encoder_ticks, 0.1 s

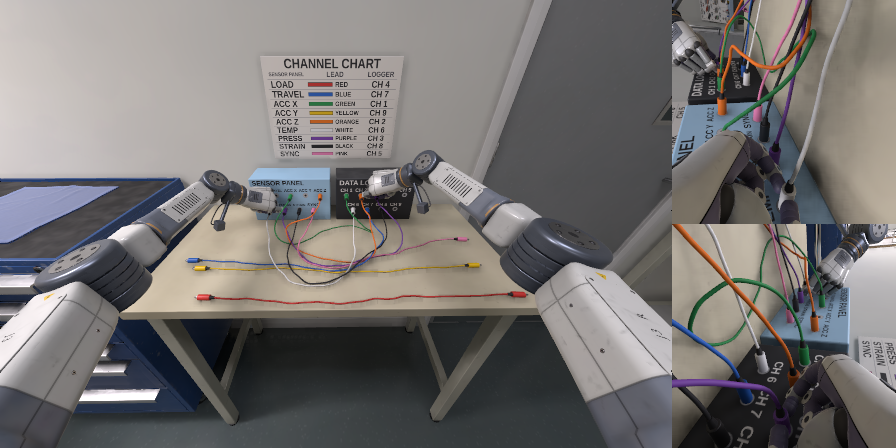R joints 89 20 -79 39 115 -49 -102, 824 -134 97, 73 4 -69, -5 100 0, 3, tips 20 33 106, 19 58 107, 7 45 63, -10 43 56, -22 42 51. L joints 83 27 -74 36 119 -53 -114, 819 228 43, 72 -3 -69, 4 100 0, 3, tips 21 -34 106, 18 -58 108, 6 -45 63, -10 -43 56, -22 -42 51. Torso joints 558. Base. Head 0 34. Camera 131 0 440, 84 0 -55, 0 -100 0
3060,2281,1153,2496,3358,1487,885,3,20,33,106,19,58,107,7,45,63,-10,43,56,-22,42,51,2994,2357,1202,2462,3402,1450,747,3,21,-34,106,18,-58,108,6,-45,63,-10,-43,56,-22,-42,51,558,0,0,2048,2048,2431

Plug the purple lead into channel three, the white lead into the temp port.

3060,2278,1156,2485,3357,1489,878,0,19,52,95,22,40,95,7,45,63,-11,42,57,-21,42,51,3001,2301,1217,2346,3415,1419,690,0,20,-53,95,22,-40,97,6,-44,63,-10,-43,56,-22,-42,51,558,0,0,2048,2050,2433
